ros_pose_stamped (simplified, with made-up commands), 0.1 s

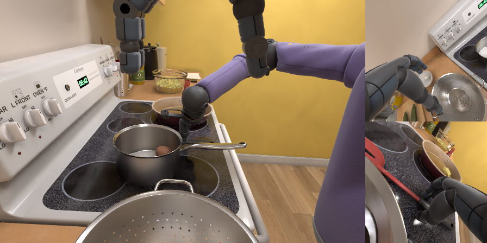R 482 -448 16, 0 2 -100, 0 -100 -2, 33, tips 17 16 105, 26 64 107, 7 64 107. L 496 16 347, 0 0 -100, -100 0 0, 83, tips 17 11 104, 26 -92 107, 7 -92 107. Camera 506 200 373, -2 -91 -41, -100 -1 7
right_pose: {position: {x: 0.4818, y: -0.4481, z: 0.0157}, orientation: {x: -1.000, y: 0.001, z: 0.000, w: 0.010}}
right_gripper: {position: 0.0331}
right_thumb: {thumb_x: 0.0166, thumb_y: 0.0156, thumb_z: 0.1055}
right_index: {index_x: 0.0263, index_y: 0.0643, index_z: 0.1066}
right_middle: {middle_x: 0.0072, middle_y: 0.0643, middle_z: 0.1066}
left_pose: {position: {x: 0.4956, y: 0.0155, z: 0.3471}, orientation: {x: 0.708, y: -0.707, z: -0.002, w: 0.000}}
left_gripper: {position: 0.0826}
left_thumb: {thumb_x: 0.0168, thumb_y: 0.0108, thumb_z: 0.1042}
left_index: {index_x: 0.0263, index_y: -0.0918, index_z: 0.1066}
left_middle: {middle_x: 0.0072, middle_y: -0.0918, middle_z: 0.1066}

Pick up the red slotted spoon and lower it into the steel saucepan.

right_pose: {position: {x: 0.4819, y: -0.4488, z: 0.0149}, orientation: {x: -1.000, y: 0.001, z: 0.000, w: 0.011}}
right_gripper: {position: 0.0299}
right_thumb: {thumb_x: 0.0166, thumb_y: 0.0186, thumb_z: 0.1055}
right_index: {index_x: 0.0263, index_y: 0.0613, index_z: 0.1066}
right_middle: {middle_x: 0.0072, middle_y: 0.0613, middle_z: 0.1066}
left_pose: {position: {x: 0.4956, y: 0.0156, z: 0.3473}, orientation: {x: 0.707, y: -0.707, z: -0.001, w: 0.000}}
